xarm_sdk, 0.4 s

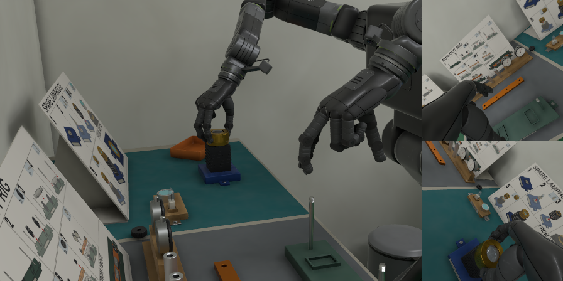R 483 -114 110, 1 0 -100, 89 46 1, 48, tips 15 15 124, 25 77 125, 6 78 125, -10 43 56, -22 41 51. L 410 431 215, 0 0 -100, -100 0 0, 96, tips 15 12 123, 23 -106 124, 6 -106 125, -10 -40 66, -21 -39 60. Base. Camera 746 1104 471, -19 -94 -29, -98 21 -4
right.set_servo_cartesian([483.5, -114.4, 110.4, 179.7, 0.4, 117.5])
right.set_gripper_position(422)
right.move_thumb(14.9, 14.6, 124.2)
right.move_index(24.6, 76.9, 125.4)
right.move_middle(6.0, 77.7, 125.3)
right.move_ring(-10.0, 43.1, 55.7)
right.move_little(-21.8, 41.4, 50.6)
left.set_servo_cartesian([410.5, 430.5, 215.4, 179.9, -0.1, -90.0])
left.set_gripper_position(850)
left.move_thumb(15.1, 12.3, 123.0)
left.move_index(23.2, -105.5, 124.3)
left.move_middle(6.0, -106.2, 125.3)
left.move_ring(-9.8, -40.2, 66.3)
left.move_little(-20.9, -38.9, 59.6)
base.move(0.0, 0.0, 0.0)

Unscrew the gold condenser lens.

right.set_servo_cartesian([482.9, -114.3, 110.7, 179.7, 0.3, 116.4])
right.set_gripper_position(492)
right.move_thumb(14.5, 9.9, 124.2)
right.move_index(24.5, 81.0, 125.6)
right.move_middle(5.9, 80.9, 125.6)
right.move_ring(-10.3, 42.5, 55.9)
right.move_little(-21.1, 40.6, 51.1)
left.set_servo_cartesian([410.4, 430.5, 215.5, 179.9, -0.1, -90.0])
left.move_thumb(15.0, 12.0, 123.1)
left.move_index(23.1, -105.6, 124.2)
left.move_ring(-10.3, -40.9, 67.0)
left.move_little(-20.7, -38.9, 59.4)
base.move(0.0, -0.1, 0.0)
